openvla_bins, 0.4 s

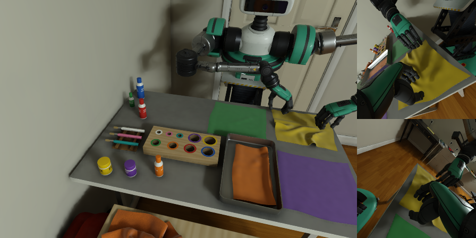R 462 -51 1038, -1 79 61, 97 15 -17, 37, tips 15 21 124, 21 74 126, 4 73 125, -13 73 122, -28 75 109. L 630 23 944, 0 79 61, 97 14 -18, 36, tips 15 -22 124, 21 -73 126, 4 -72 126, -12 -72 122, -28 -74 109. Base. Camera 630, 1 -79 -61

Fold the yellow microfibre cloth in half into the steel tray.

153 129 122 128 127 128 98 128 128 128 128 128 128 128 128 128 128 128 128 128 128 128 109 133 113 128 128 128 95 128 128 128 128 129 128 128 128 128 128 128 128 128 128 128 128 128 128
